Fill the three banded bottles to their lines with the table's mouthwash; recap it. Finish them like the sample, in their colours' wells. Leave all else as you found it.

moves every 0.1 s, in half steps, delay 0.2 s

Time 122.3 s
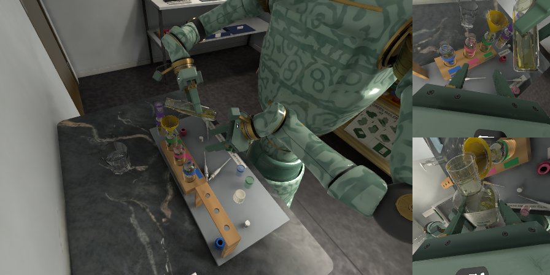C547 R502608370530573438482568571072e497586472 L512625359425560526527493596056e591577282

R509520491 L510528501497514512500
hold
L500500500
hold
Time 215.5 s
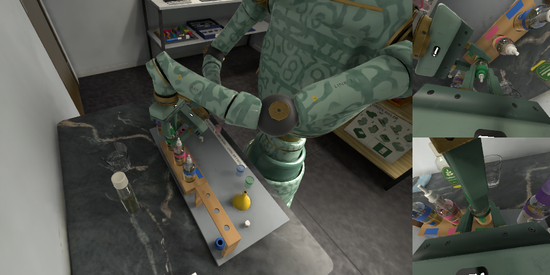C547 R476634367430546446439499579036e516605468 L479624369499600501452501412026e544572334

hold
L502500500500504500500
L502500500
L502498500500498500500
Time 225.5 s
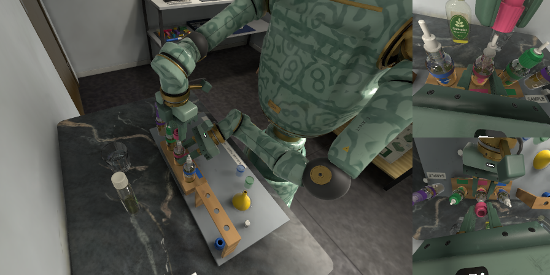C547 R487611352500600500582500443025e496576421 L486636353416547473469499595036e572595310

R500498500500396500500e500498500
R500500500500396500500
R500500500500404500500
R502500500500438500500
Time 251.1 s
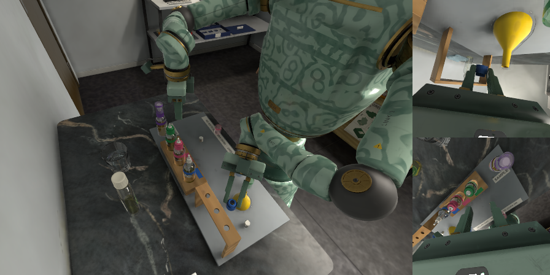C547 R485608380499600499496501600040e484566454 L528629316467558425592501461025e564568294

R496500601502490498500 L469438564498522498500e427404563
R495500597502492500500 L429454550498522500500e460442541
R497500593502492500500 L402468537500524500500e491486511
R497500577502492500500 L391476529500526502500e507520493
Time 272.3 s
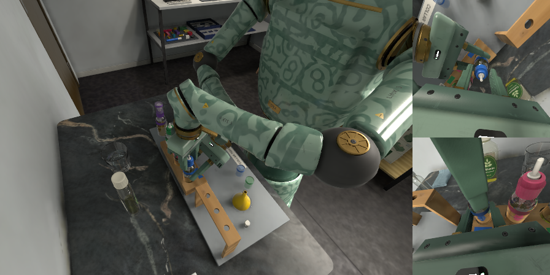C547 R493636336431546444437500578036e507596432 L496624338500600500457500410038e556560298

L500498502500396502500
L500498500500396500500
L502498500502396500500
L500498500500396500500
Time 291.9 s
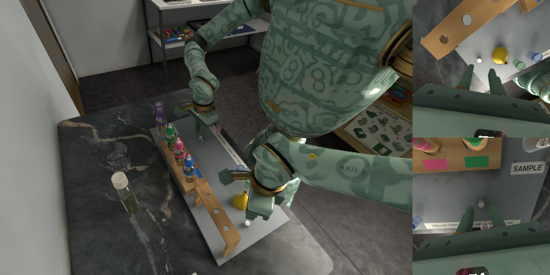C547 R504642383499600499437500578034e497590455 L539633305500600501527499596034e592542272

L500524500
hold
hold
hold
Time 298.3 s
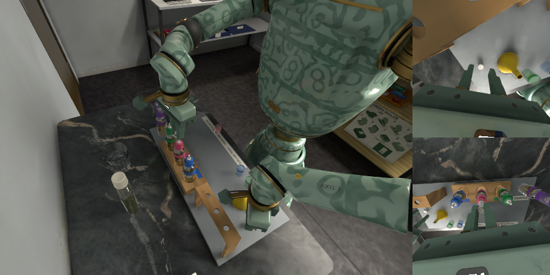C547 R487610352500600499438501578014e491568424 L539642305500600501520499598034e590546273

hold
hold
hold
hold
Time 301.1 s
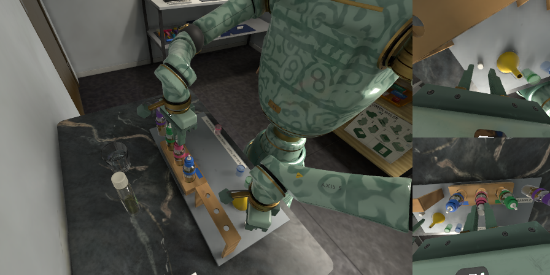C547 R487617353499600499438500578015e493573425 L539642305500600500520500598034e590546273

R500492504
R500476502
R502464500
R502474502
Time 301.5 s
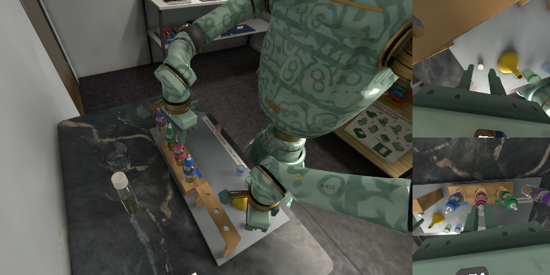C547 R487616353499600499438500578014e492571425 L539643305500600501520499598034e590546273

hold
R500498500
hold
hold
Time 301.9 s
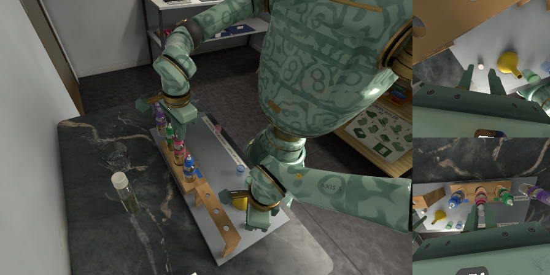C547 R487612353499600499438500578014e491569425 L539642305500600501520499598034e590546273

hold
hold
hold
hold
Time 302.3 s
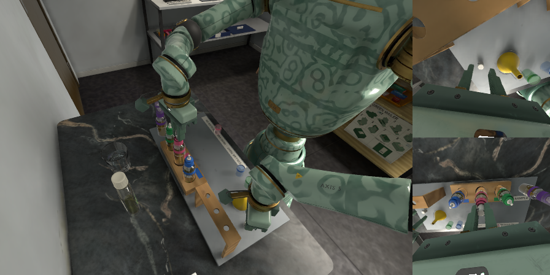C547 R487612353499600499438500578014e491569425 L539642305500600501520499598034e590546273

hold
hold
hold
hold
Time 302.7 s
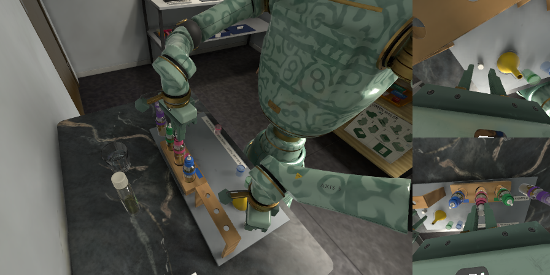C547 R487612353499600499438500578014e491569425 L539642305500600501520499598034e590546273

hold
hold
hold
hold
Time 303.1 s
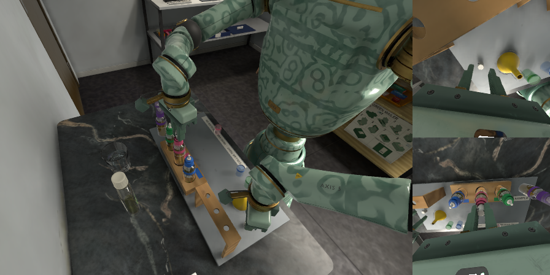C547 R487612353499600499438500578014e491569425 L539642305500600501520499598034e590546273

hold
R500488500
R500478500e498492498
R502482502
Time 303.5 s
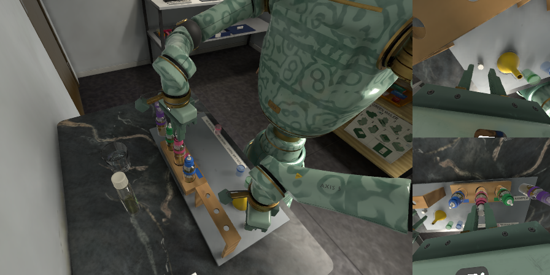C547 R487612353499600499438500578014e491568424 L539642305500600501520499598034e590546273

R502492502
hold
hold
hold
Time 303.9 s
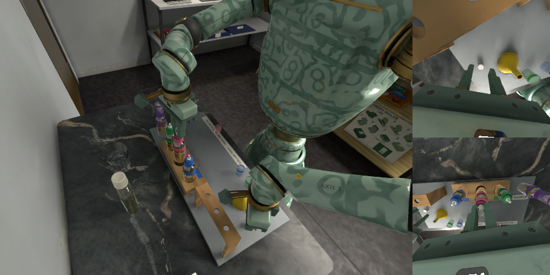C547 R487609353499600499438500578014e490568424 L539642305500600501520499598034e590546273

hold
hold
hold
hold
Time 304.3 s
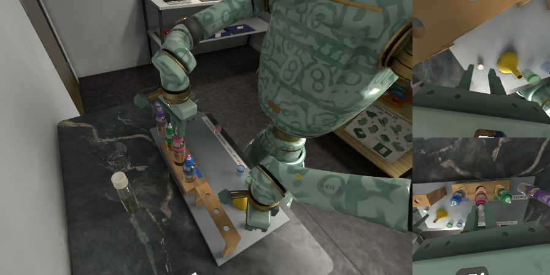C547 R487609353499600499438500578014e490568424 L539642305500600501520499598034e590546273

hold
hold
hold
hold
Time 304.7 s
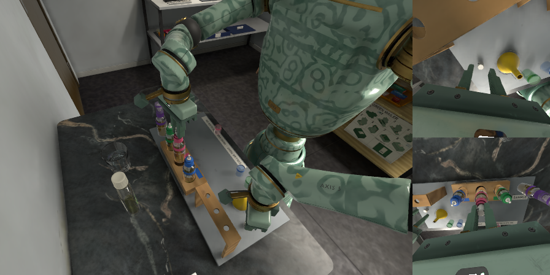C547 R487609353499600499438500578014e490568424 L539642305500600501520499598034e590546273

hold
hold
hold
hold
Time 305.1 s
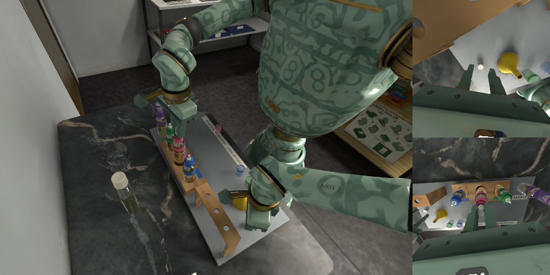C547 R487609353499600499438500578014e490568424 L539642305500600501520499598034e590546273

hold
R500506500
R500516500
R500524500
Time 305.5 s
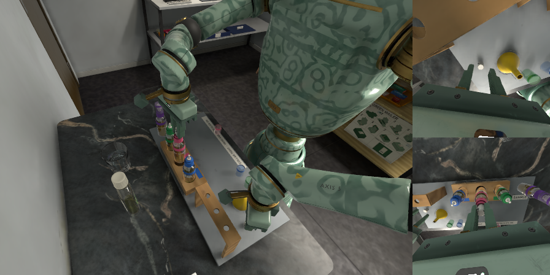C547 R487609353499600499438500578014e490568424 L539642305500600501520499598034e590546273

R500528500
R500524502
R500518502
hold
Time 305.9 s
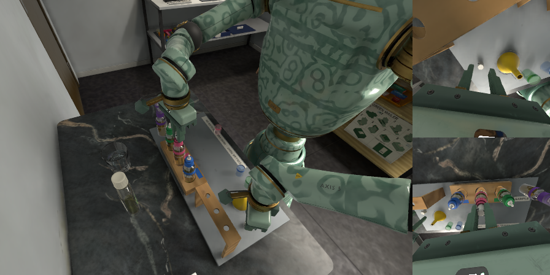C547 R487615353499600499438500578014e492571424 L539642305500600501520499598034e590546273

R500502500
hold
hold
hold
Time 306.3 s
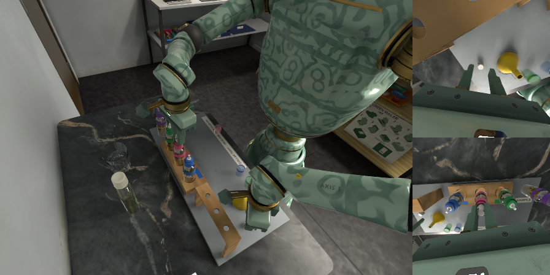C547 R487617353499600499438500578014e492572425 L539642305500600501520499598034e590546273

hold
hold
R500498502
hold
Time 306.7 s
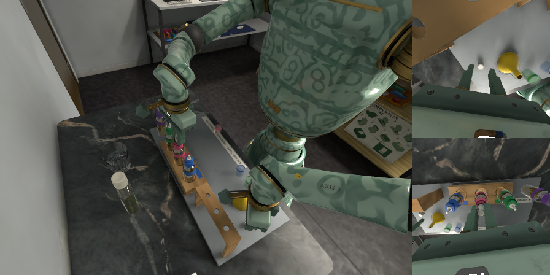C547 R487617353499600499438500578014e492572425 L539642305500600501520499598034e590546273

hold
hold
hold
hold
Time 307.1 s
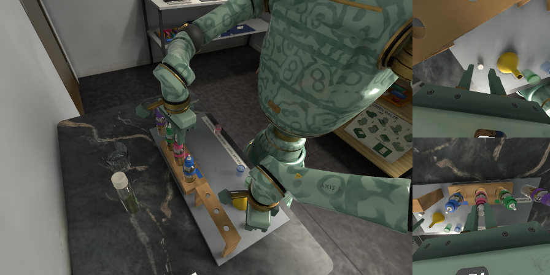C547 R487617353499600499438500578014e492572425 L539642305500600501520499598034e590546273

hold
R500498502500500500513
hold
hold
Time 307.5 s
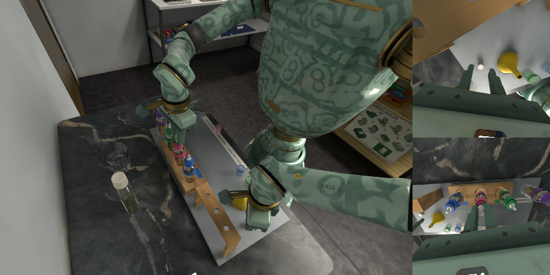C547 R487617353500600499438500578014e492572425 L539642305500600501520499598034e590546273

hold
R502498500
R502486500
R502472500
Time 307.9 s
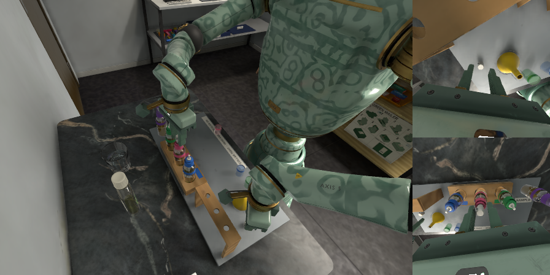C547 R487617353500600499438500578027e492572425 L539642305500600501520499598034e590546273

R500466502
R500470502
R500482500
hold
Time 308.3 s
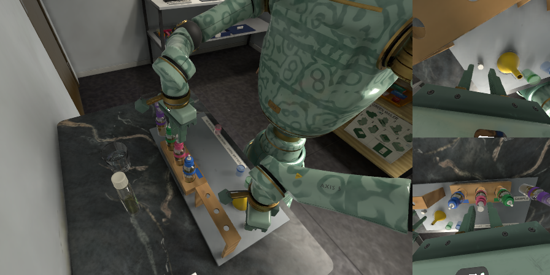C547 R487611353499600499438500578027e490568425 L539642305500600501520499598034e590546273

hold
R502500502500500500472
hold
hold
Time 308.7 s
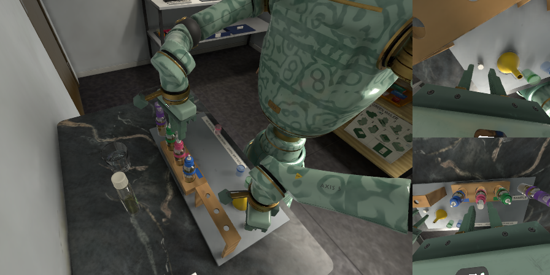C547 R487610353500600499438500578027e490567425 L539642305500600501520499598034e590546273

R500498500
R500500500
R500508500
R502518500
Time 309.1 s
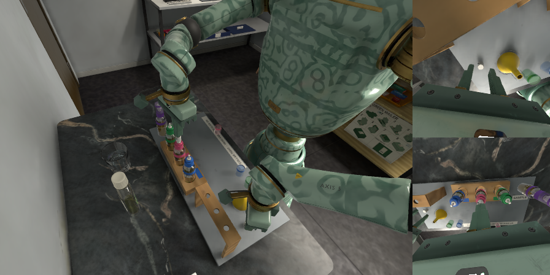C547 R487610353500600499438500578000e490567425 L539642305500600501520499598034e590546273

R502522500
R502528502e510524501
R500538502
R500546502
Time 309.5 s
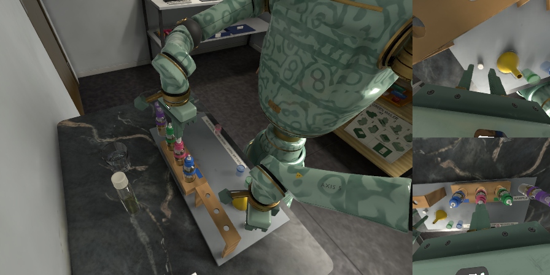C547 R487611353499600499438500578000e491569424 L539642305500600500520500598034e590546273

R500548502
R500546502
R500534502
R500520502
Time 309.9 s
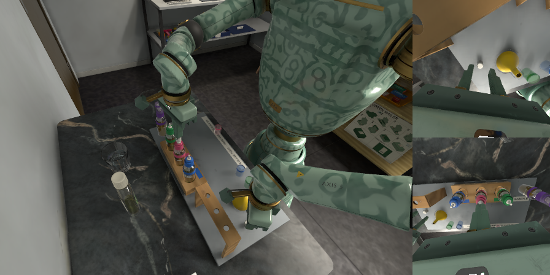C547 R487611353498600498438501578000e491570424 L540642305500600500520500598034e590546273

R500506502
R502494502
R502492502
R502492502500500500528
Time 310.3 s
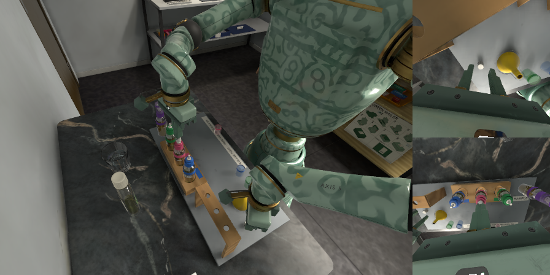C547 R487611353499600499438500578000e491569424 L539643305500600501520499598034e590546273

hold
hold
hold
R500502500
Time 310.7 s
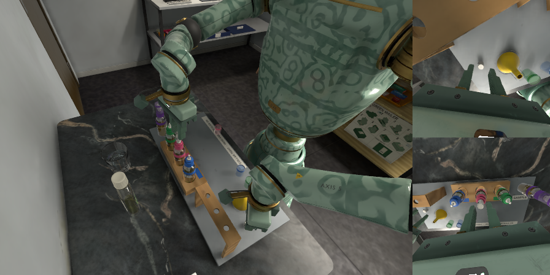C547 R487610353500600500438500578028e490568424 L539642305500600501520499598034e590546273

R500516500
R502530500
R502524502
hold
